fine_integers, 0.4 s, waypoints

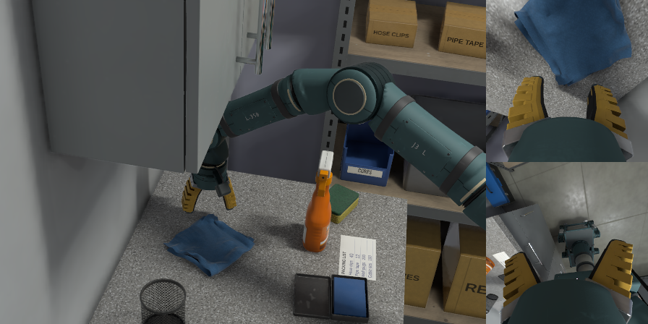R 459 75 248, 0 0 -100, 0 -100 0, 87. L 249 783 60, 0 0 -100, -48 87 0, 62. Camera -905 384 1058, 78 22 -59, 31 -95 5
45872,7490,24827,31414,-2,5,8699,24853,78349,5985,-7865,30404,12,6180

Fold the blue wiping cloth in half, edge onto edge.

45871,7490,24829,31415,-3,5,8699,25438,77955,5967,-14316,27946,5,6021
